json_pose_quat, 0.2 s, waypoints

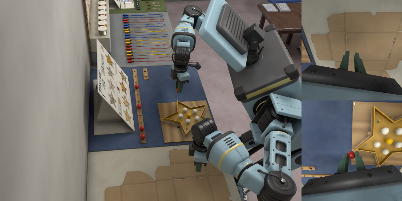R 407 -154 100, 1 0 -100, -35 94 -1, 21. L 361 338 112, -1 0 -100, 13 99 0, 16. Base. Camera 569 1186 1222, -1 -74 -67, -100 0 1
{"right": {"position": [0.407, -0.154, 0.100], "rotation": [0.007, -0.178, 0.984, -0.002], "gripper": 0.021}, "left": {"position": [0.361, 0.338, 0.112], "rotation": [0.004, -0.065, -0.998, 0.000], "gripper": 0.016}, "base": [0.000, 0.000, 0.000]}

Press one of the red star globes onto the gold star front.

{"right": {"position": [0.362, -0.119, 0.099], "rotation": [0.004, -0.179, 0.984, 0.000], "gripper": 0.010}}
